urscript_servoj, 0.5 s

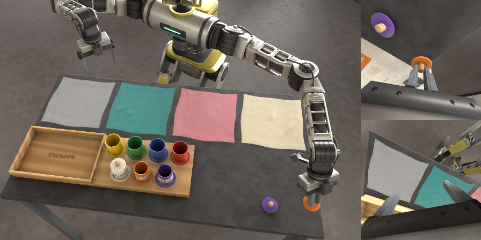R joints 100 55 -75 123 108 -106 11, 341 -200 172, 0 0 -100, -87 50 0, 110. L joints 115 82 -118 59 83 -70 29, 410 713 80, 24 30 -92, -78 62 0, 15. Torso joints 304. Base. Camera 902 507 1003, -49 -29 -82, -51 86 0
servoj([1.7412, 0.9564, -1.3027, 2.1431, 1.8799, -1.8519, 0.1933]) # right
rq_move(0) # right
servoj([2.0109, 1.4333, -2.0536, 1.0245, 1.4562, -1.2172, 0.5116]) # left
rq_move(221) # left
set_torso([0.304])
set_base([0.000, 0.000, 0.0000])

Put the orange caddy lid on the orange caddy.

servoj([2.1076, 1.4344, -1.9367, 1.2165, 1.3736, -1.4162, 0.5515]) # left
rq_move(237) # left
set_base([0.000, 0.000, -0.0001])
